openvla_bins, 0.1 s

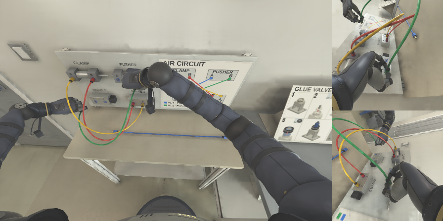R -131 -100 564, -4 -1 100, -99 -11 -4, 3, tips 18 34 106, 18 58 108, 7 46 61, -10 43 55, -22 43 50. L -444 -8 698, 17 -2 99, -96 22 17, 4, tips 17 -33 107, 18 -58 108, 7 -45 62, -10 -43 55, -22 -42 50. Base. Camera 651, 0 -64 -77

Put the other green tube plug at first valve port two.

127 128 132 128 127 129 0 128 128 128 128 128 128 128 128 129 128 128 128 128 128 128 145 127 132 129 133 129 0 128 128 128 128 128 128 128 128 128 128 128 128 128 128 128 128 128 128
